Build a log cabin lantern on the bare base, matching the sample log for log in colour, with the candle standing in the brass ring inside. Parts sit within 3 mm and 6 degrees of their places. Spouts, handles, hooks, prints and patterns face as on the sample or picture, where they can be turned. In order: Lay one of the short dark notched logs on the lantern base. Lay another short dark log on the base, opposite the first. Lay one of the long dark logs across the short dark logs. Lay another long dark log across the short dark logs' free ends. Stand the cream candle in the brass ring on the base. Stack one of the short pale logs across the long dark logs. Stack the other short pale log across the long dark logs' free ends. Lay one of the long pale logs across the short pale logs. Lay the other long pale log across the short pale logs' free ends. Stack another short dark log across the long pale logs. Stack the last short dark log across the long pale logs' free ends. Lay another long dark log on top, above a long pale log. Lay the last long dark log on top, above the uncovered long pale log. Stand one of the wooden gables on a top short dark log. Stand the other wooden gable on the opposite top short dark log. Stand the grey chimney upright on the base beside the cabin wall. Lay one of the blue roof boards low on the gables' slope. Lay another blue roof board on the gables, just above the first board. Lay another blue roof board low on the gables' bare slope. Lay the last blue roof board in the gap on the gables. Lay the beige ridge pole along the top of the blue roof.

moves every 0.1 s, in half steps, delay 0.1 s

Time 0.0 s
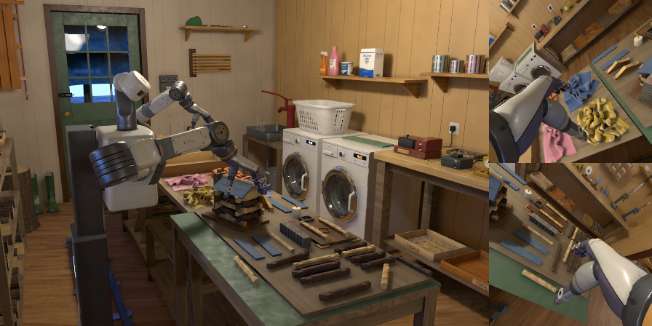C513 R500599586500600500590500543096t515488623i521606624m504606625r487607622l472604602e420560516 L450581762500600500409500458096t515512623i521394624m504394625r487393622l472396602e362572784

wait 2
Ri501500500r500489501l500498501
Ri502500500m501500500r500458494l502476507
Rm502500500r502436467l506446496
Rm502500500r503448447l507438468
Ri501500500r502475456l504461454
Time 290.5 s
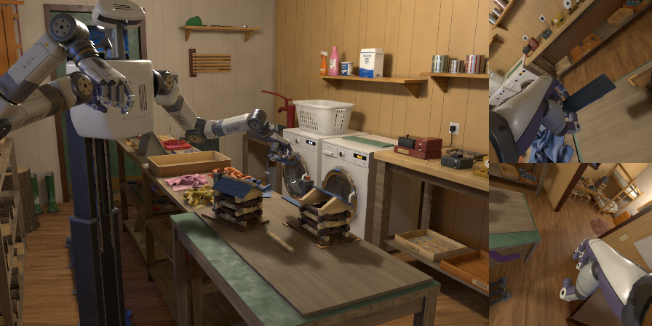C513 R422529518500600500591500458028t516517607i516577608m506544574r490540566l479539559e338536524 L541607731505600503411506456019t517477607i517431608m506455563r490458556l478458551e444578759

L533492389507502483500
L533498389509502484500
L532500391509500482500
L533502389507500481500
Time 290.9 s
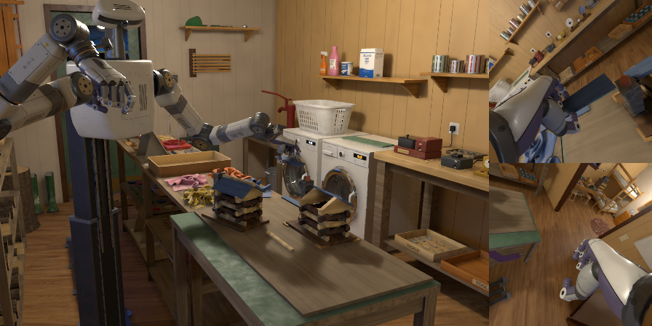C513 R422530517500600500591500458028t516517607i516577608m506544574r490540566l479539559e338535524 L549605709517598509412519457019t517477607i517431608m506455563r490458556l478458551e454583746

L533502387507502481500
L533502387507502481500
L533502389509500482500e534504414
L532502391509500482500
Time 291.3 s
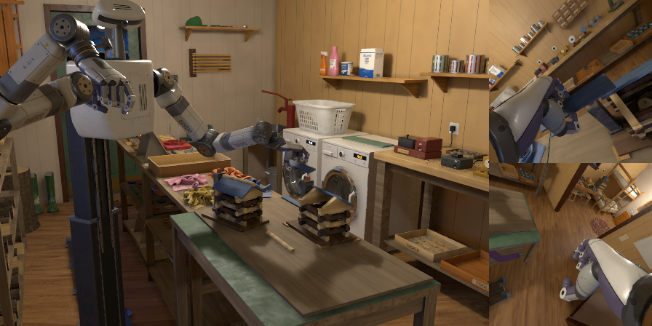C513 R422530518500600500591500458028t516517607i516577608m506544574r490540566l479539559e338535524 L555605688528595514414531459019t517477607i517431608m506455563r490458556l478458551e461587727

L532502391507502481500
L532508391507502483500
L530528398507500483500
L525550409506500485500
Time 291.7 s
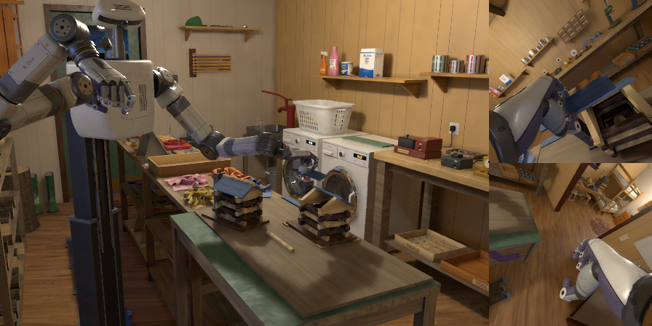C513 R422530518500600500591500458028t516517607i516577608m506544574r490540566l479539559e338535524 L563606663541589520419545462019t517477607i517431608m506455563r490458556l478458551e467586708

L518576436505502489500
L510586465
L503576490
L500556500498500499500
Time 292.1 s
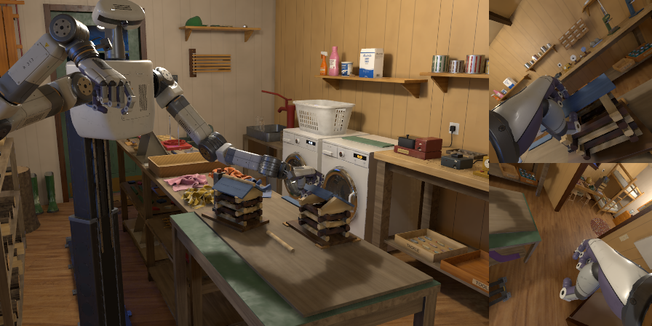C513 R422530517500600500591500458028t516517607i516577608m506544574r490540566l479539559e338535524 L567621651546586522422552464019t517477607i517431608m506455563r490458556l478458551e468585694

L499530504
hold
hold
L500500500
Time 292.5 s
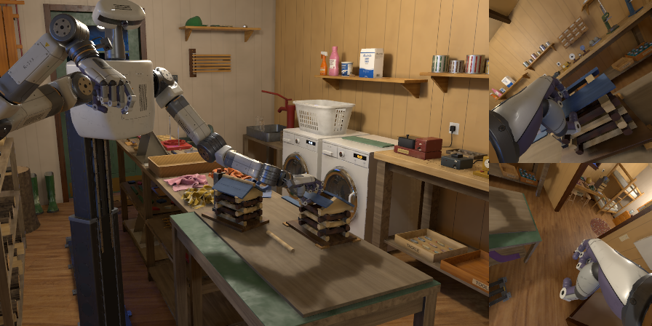C513 R422530518500600500591500458028t516517607i516577608m506544574r490540566l479539559e338536524 L567627652547586522423552463019t517477607i517431608m506455563r490458556l478458551e467585691

hold
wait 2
L499502502504500495500
L499506502507502490500
L498512501
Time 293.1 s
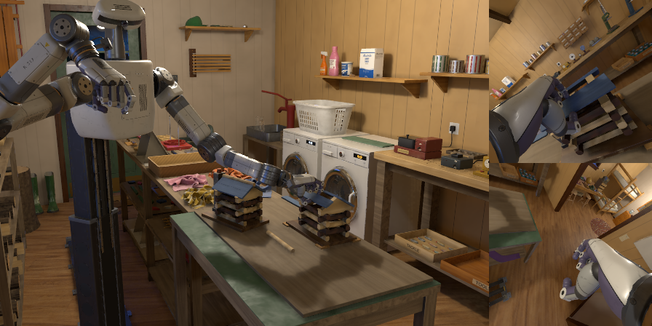C513 R422530518500600500591500458028t516517607i516577608m506544574r490540566l479539559e338536524 L567627652548585522423553464019t517477607i517431608m506455563r490458556l478458551e467585691

L499514502
L500512500
hold
hold
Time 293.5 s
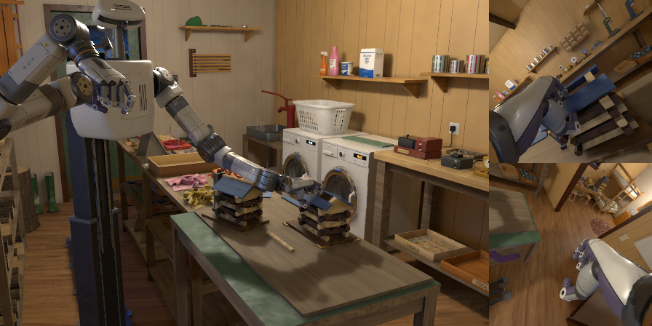C513 R422530518500600500591500458028t516517607i516577608m506544574r490540566l479539559e338536524 L567629652551583524425556466019t517477607i517431608m506455563r490458556l478458551e466585691

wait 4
Lt500497499i501504499
Lt499500500i500501500
Lt500502500i500498500
Lt499505501i499496500
